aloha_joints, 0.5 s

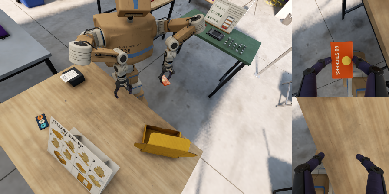R joints 119 23 -111 129 -70 2 -76, 349 -184 135, 21 0 -98, 0 -100 0, 84, tips 0 -51 147, 0 50 148. L joints 126 20 -120 129 -60 3 -76, 349 183 135, 21 0 -98, 0 -100 0, 50, tips 0 38 146, 0 -29 146. Torso joints 472. Base. Camera 828 -396 952, -41 36 -84, 47 87 15
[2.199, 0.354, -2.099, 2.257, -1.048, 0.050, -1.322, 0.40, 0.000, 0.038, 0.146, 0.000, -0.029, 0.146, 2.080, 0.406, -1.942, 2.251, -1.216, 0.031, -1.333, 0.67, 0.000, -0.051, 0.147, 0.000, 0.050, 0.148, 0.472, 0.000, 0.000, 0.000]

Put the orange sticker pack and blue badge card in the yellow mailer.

[2.200, 0.354, -2.099, 2.258, -1.048, 0.050, -1.322, 0.28, 0.000, 0.021, 0.143, 0.000, -0.005, 0.139, 2.080, 0.406, -1.942, 2.251, -1.216, 0.031, -1.333, 1.00, 0.000, -0.074, 0.146, 0.000, 0.074, 0.146, 0.472, 0.000, 0.000, 0.000]
